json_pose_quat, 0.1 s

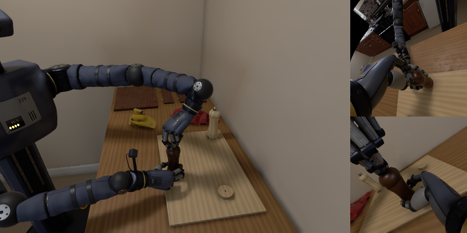R 613 239 934, -10 93 -36, 99 11 1, 39, tips 16 17 124, 25 71 125, 7 73 125, -10 43 56, -22 42 51. L 611 243 1047, 0 -1 -100, 48 88 0, 11, tips 14 -34 124, 24 -60 125, 6 -60 125, -10 -43 56, -22 -42 50. Base. Camera 929 -285 1537, -43 74 -52, 86 50 -1
{"right": {"position": [0.613, 0.239, 0.934], "rotation": [0.420, -0.549, -0.615, -0.380], "gripper": 0.039, "thumb": [0.016, 0.017, 0.124], "index": [0.025, 0.071, 0.125], "middle": [0.007, 0.073, 0.125], "ring": [-0.010, 0.043, 0.056], "little": [-0.022, 0.042, 0.051]}, "left": {"position": [0.611, 0.243, 1.047], "rotation": [0.001, 0.249, 0.969, -0.002], "gripper": 0.011, "thumb": [0.014, -0.034, 0.124], "index": [0.024, -0.060, 0.125], "middle": [0.006, -0.060, 0.125], "ring": [-0.010, -0.043, 0.056], "little": [-0.022, -0.042, 0.050]}, "base": [0.000, 0.000, 0.000]}

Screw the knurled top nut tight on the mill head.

{"right": {"position": [0.612, 0.238, 0.923], "rotation": [0.418, -0.553, -0.617, -0.373], "gripper": 0.024, "thumb": [0.014, 0.057, 0.111], "index": [0.022, 0.049, 0.118], "middle": [0.006, 0.053, 0.118], "little": [-0.021, 0.041, 0.051]}, "left": {"position": [0.612, 0.245, 1.042], "rotation": [-0.001, 0.059, 0.998, 0.001], "gripper": 0.013, "thumb": [0.015, -0.032, 0.124], "index": [0.024, -0.063, 0.125], "middle": [0.006, -0.062, 0.125], "ring": [-0.010, -0.043, 0.055], "little": [-0.021, -0.041, 0.051]}}
